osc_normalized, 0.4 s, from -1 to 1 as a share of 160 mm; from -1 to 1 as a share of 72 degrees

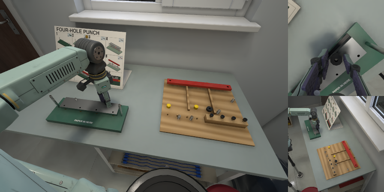R 498 357 66, 0 0 -100, -51 -86 0, 36. Base. Camera 228 35 506, 62 30 -73, 43 -90 0

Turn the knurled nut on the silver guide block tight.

[0.001, 0.001, -0.004, -0.001, -0.001, 0.035, 0.65, 0.000, 0.000, 0.000]
